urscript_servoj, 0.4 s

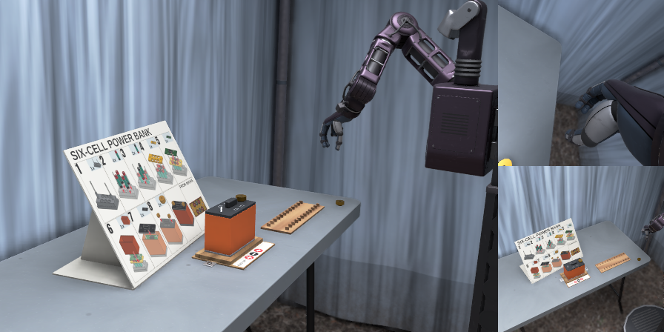R joints 135 5 -126 124 84 -66 132, 420 8 166, 0 -1 -100, 94 -34 0, 35, tips 12 16 105, 20 64 105, 5 64 106, -8 34 55, -18 33 50. Torso joints 575. Base. Camera -324 1573 505, 54 -81 -23, -83 -56 3
servoj([2.3595, 0.0958, -2.1998, 2.1636, 1.4691, -1.1594, 2.3049])
rq_move(143)
set_thumb([0.012, 0.016, 0.105])
set_index([0.020, 0.064, 0.105])
set_middle([0.005, 0.064, 0.106])
set_ring([-0.008, 0.034, 0.055])
set_little([-0.018, 0.033, 0.050])
set_torso([0.575])
set_base([0.000, 0.000, 0.0000])

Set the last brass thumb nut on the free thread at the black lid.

servoj([2.2784, 0.2186, -2.1393, 2.2698, 1.2440, -1.1188, 2.1240])
rq_move(142)
set_thumb([0.012, 0.015, 0.105])
set_index([0.020, 0.064, 0.106])
set_middle([0.005, 0.064, 0.105])
set_ring([-0.008, 0.034, 0.056])
set_little([-0.017, 0.033, 0.049])
set_base([0.000, 0.000, -0.0002])
